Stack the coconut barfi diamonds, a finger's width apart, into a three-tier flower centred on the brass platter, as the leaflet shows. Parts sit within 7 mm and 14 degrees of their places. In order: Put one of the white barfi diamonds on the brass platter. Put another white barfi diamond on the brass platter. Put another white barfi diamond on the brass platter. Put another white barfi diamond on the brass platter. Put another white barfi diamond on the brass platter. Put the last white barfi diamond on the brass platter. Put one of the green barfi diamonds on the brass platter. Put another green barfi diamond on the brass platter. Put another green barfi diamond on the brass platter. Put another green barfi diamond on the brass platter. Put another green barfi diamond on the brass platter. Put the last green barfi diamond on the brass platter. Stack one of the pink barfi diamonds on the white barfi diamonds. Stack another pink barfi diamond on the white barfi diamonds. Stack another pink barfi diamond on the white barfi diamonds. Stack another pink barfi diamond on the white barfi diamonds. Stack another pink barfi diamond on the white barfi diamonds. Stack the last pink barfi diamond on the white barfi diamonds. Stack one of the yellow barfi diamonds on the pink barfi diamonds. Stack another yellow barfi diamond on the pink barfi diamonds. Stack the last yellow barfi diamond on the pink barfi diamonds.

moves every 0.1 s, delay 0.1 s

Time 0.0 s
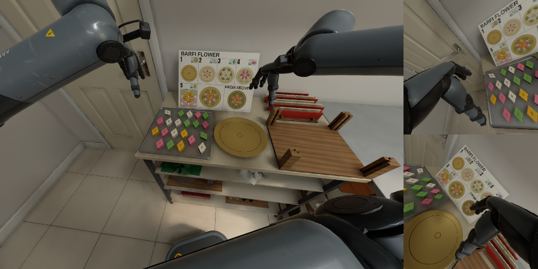C548 R554572363500600499475501597096t517487622i529606624m506607625r482607621e604507262 L448557356500600500524500403096t517513622i529394623m506393625r482393621e389546278

hold
B500500496
B499500485
B497500470
R502500499 L502499500 B495500455
L504499499 B494500443
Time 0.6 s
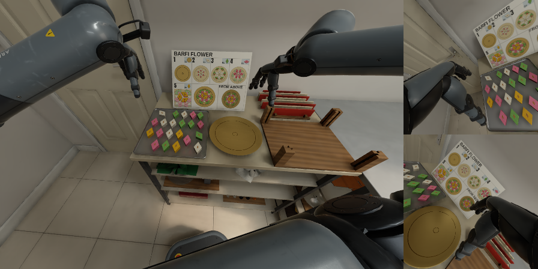C548 R554572363500600499475501597096t517487622i529606623m506607625r482607621e604507264 L448557356501600500524500403096t517513622i529394623m506393625r482393621e389546276

R503500499 B494500435
L501500500 B494500430
R500499500 B493501428
B493501428
B493500432
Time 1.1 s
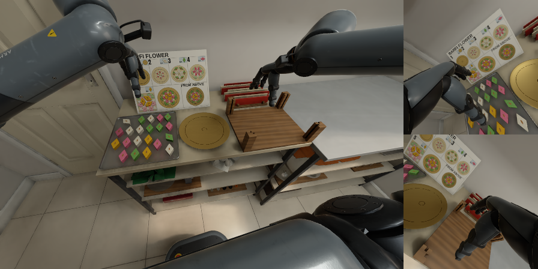C548 R555572363500600499475501597096t517487622i529606623m506607625r482607621e603507265 L449557356500600500524500403096t517513622i529394623m506393625r482393621e388546275

B494500440
B495500449
R498500500 L498500500 B496500461
B497500475
R498500500 L498500500 B499500490
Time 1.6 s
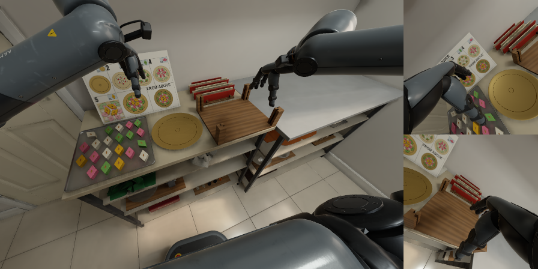C548 R554572363500600499475501597096t517487622i529606623m506607625r482607621e603507263 L449557356500600500524500403096t517513622i529394623m506393625r482393621e389546277

L497500499
R498500501
hold
hold
hold
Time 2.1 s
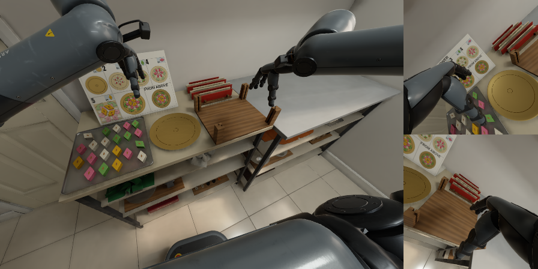C548 R554572363500600499475501597096t517487622i529606623m506607625r482607621e604507262 L448557356500600500524500403096t517513622i529394623m506393625r482393621e389546278

hold
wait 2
Lm500505500r500501500
Lm500529496r502518501
Lm500553478r504547491
Li500501500m500552461r505562462
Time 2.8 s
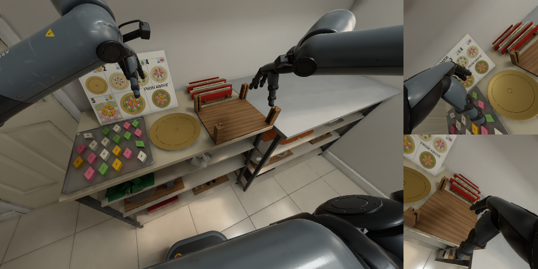C548 R554572363500600499475501597096t517487622i529606623m506607625r482607621e604507262 L448557356500600500524500403096t517513622i529394623m506403624r482398622e389546278

Lm500531457r503545447
Lm500511472
hold
Lr500500495
L498500500t500498501i499506502r500499498
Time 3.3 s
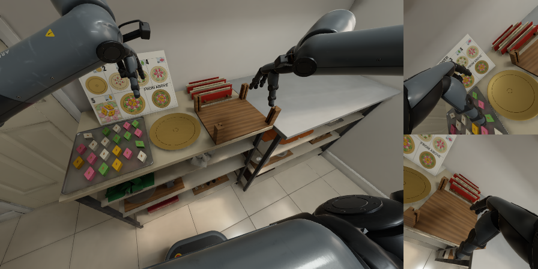C548 R554572363500600499475501597096t517487622i529606623m506607625r482607621e604507262 L448557356500600500524500403071t517513622i529395624m506456576r487460569e389546278

L489505500500502500500t500493502i499513502
L477510501500504500500t500489502i499515501
L463515501500508500500t500489501i499511500
L454519501500512500500t500488500i499509499
L450522501500514500500t500490500i499511500
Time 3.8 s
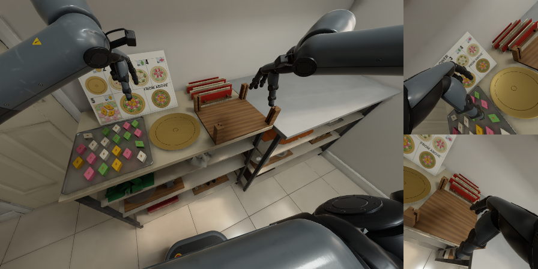C548 R554572363500600499475501597096t517487622i529606623m506607625r482607621e604507262 L439561357500600500518500402052t517502624i527411625m506456575r487459567e384549271

L450522501500514500500t500489500i499511500
L451521502500514500500t500489500i499510500
L451521502500514500500t500491500i500505500
L450521502500514500500t500492500i500503500e492503478
L450521502500514500500t500499500i500506499m500500499r500500499e495503485
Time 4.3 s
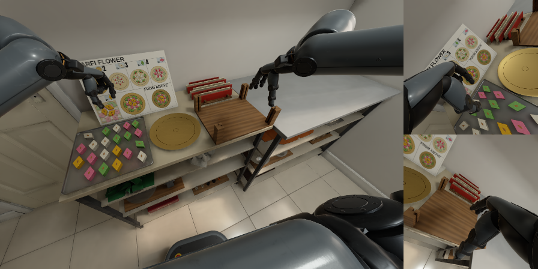C548 R554572363500600499475501597096t517487622i529606623m506607625r482607621e604507262 L411573358500600500491500400029t517486624i526425625m506456575r487459567e375554254

L451521502500514500500t500502500i500501500e497504490
L450521502500514500500t500498500
L451522502500514500500t500493499i500505499
L452524501500514501500t500498500i500499500r500500501
L455528501500514501500t500499500
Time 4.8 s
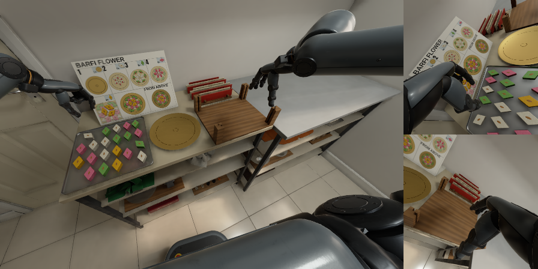C548 R554572363500600499475501597096t517487622i529606623m506607625r482607621e604507262 L384585359501600500464500407023t517482624i526429625m506456574r487459566e374557250

L459534501500514501500
L468541501500514501500
L476545501500513500500
L485543501500509500500
L493536500500504501500
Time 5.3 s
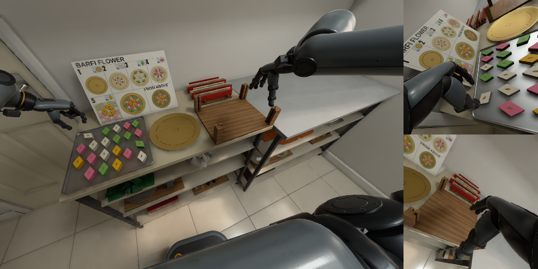C548 R554572363500600499475501597096t517487622i529606623m506607625r482607621e604507262 L364605360501600500441501419023t517481624i526427625m506456574r487459567e378564260

L497524499
L499511499
L500503500
hold
hold
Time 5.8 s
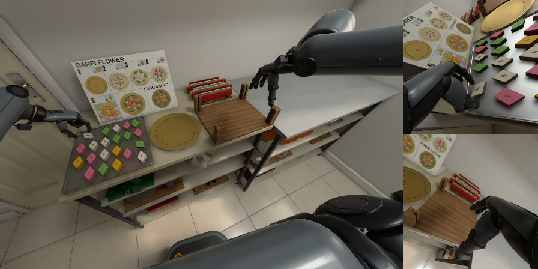C548 R554572363500600499475501597096t517487622i529606623m506607625r482607621e604507262 L362616360500600500438500421023t517481624i526427625m506456574r487459567e380569262

hold
L505506502500502500500
L510511504500503500500
L508511503500502500500
L502508501
